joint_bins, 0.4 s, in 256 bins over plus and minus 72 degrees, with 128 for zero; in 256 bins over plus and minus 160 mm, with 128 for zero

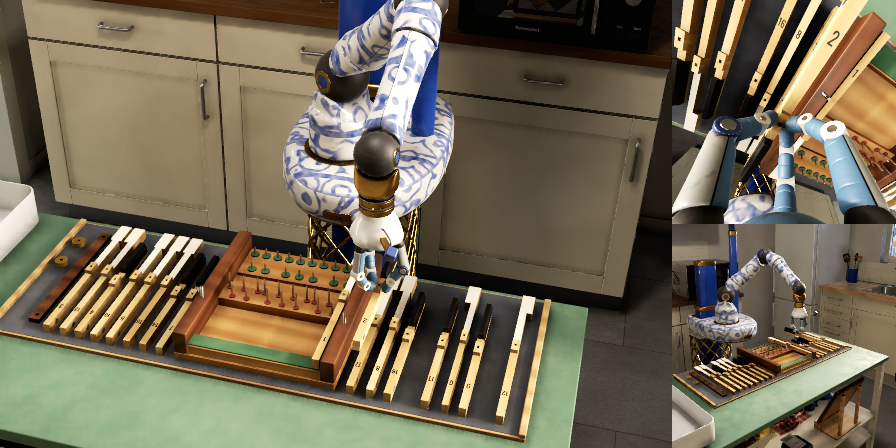R joints -56 41 -48 98 39 54 84, 515 190 132, 5 4 -100, -2 -100 -4, 6, tips 0 -16 146, 5 7 143, -5 7 142. Torso joints 518. Base. Camera 1909 507 1197, -80 -23 -55, -27 96 1

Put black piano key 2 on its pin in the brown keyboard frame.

138 122 129 141 130 118 110 23 128 128 128 128 128 128 128 128 128 128 128 128 128
